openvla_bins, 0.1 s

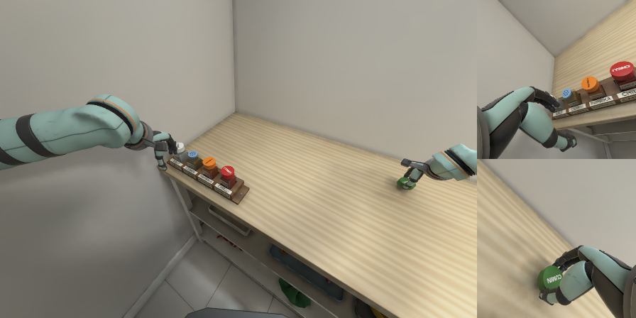R 605 83 572, 1 73 68, 68 -50 53, 39, tips 13 13 105, 18 65 106, 3 65 105. L -204 -1 466, 1 73 68, -6 68 -73, 55, tips 13 -6 105, 18 -74 106, 4 -73 105. Base. Camera 493, -1 -73 -68

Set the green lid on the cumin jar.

112 121 123 128 119 120 76 127 129 127 128 128 128 128 128 128 128 128 128 128 128 128 173 128 128 128 128 128 128 128 128 128 128 128 128
